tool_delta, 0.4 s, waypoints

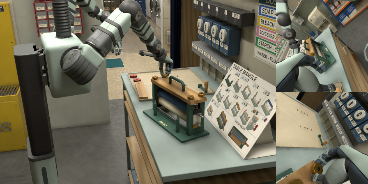R 120 547 1573, 1 100 1, 69 -2 73, 19, tips 10 20 104, 21 52 105, 7 53 105, -9 36 47. L -139 462 1726, 2 100 0, -56 1 83, 37, tips 13 -14 104, 20 -64 105, 5 -64 105, -9 -34 55. Base. Camera 1605, -1 38 93, 100 3 0

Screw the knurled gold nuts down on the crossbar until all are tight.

R503500500500500500505t502497500i501503500m501504500r500500500 L500501500500500500499t500500500i500500500m500500500r500500499
